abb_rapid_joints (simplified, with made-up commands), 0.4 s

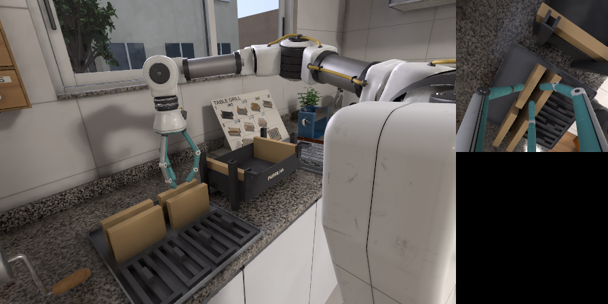R joints 108 16 -100 78 -75 87 52, 548 47 119, 0 0 -100, -99 -14 0, 41, tips 0 -27 200, 23 13 199, -23 13 200. Torso joints 340. Base. Camera -32 274 421, 77 -54 -35, -59 -80 -7
MoveAbsJ [107.5,16.1,-100.3,78.4,-74.7,87.1,52.4], v10, fine, tool0;
g_MoveTo 40.8;
Set_thumb [0.0,-26.9,199.6];
Set_index [23.0,13.5,199.3];
Set_middle [-23.4,13.0,199.6];
Set_torso [340.2];
Set_base [0.0,0.0,0.0];

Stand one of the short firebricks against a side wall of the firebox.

MoveAbsJ [106.4,16.1,-100.8,79.0,-75.6,85.9,52.8], v20, fine, tool0;
g_MoveTo 40.9;
Set_thumb [0.0,-27.5,199.6];
Set_index [23.3,13.7,199.3];
Set_middle [-23.6,13.0,199.6];
Set_base [0.0,0.1,0.0];
